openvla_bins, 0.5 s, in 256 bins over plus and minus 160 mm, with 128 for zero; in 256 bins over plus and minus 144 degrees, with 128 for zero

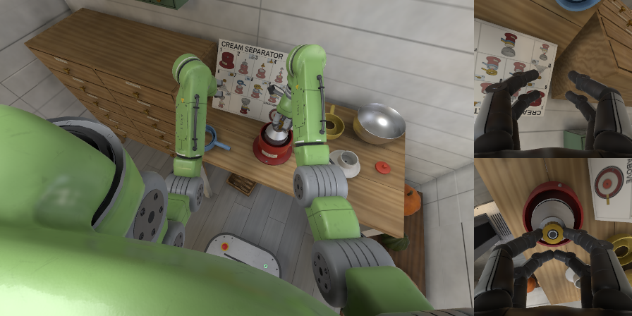R 172 -119 704, 0 48 88, 61 -69 38, 25, tips 18 -20 147, 18 21 146, -18 7 142, -18 -6 142. L -110 -255 725, 0 -19 98, -100 0 0, 43, tips 18 29 146, 18 -29 146, -18 -29 147, -18 29 146. Base. Camera 736, 0 -48 -88

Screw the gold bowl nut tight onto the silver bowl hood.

128 128 128 128 128 128 83 128 110 132 128 149 134 128 144 132 128 111 132 128 128 128 128 128 128 86 128 128 128 128 128 128 128 128 128 128 128 128 128 128 128
